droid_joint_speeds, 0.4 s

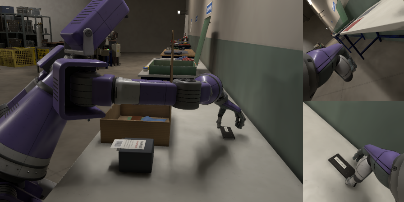R joints 120 29 -91 65 56 -63 66, 733 -177 849, 5 8 -100, 94 -34 2, 74, tips 15 2 124, 21 91 126, 4 91 125, -13 91 121. L joints -17 18 48 137 26 -52 24, 275 476 752, 21 14 -97, -80 -55 -25, 0, tips 21 -44 80, 18 -48 125, 6 -44 75, -10 -40 66. Torso joints 318. Base. Camera -141 -974 1251, 49 84 -25, 87 -50 1

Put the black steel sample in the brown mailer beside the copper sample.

[-0.10, -0.14, 0.00, -0.20, -0.05, 0.10, 0.00, 0.23, 0.000, 0.000, 0.000, 0.000, 0.000, 0.000, 0.000, 0.000, 0.000, 0.000, 0.000, 0.000, 0.00, 0.00, 0.00, 0.00, 0.00, 0.00, 0.00, 1.00, 0.000, 0.000, 0.000, 0.000, 0.000, 0.000, 0.000, 0.000, 0.000, 0.000, 0.000, 0.000, 0.000, 0.000, 0.000, 0.000]
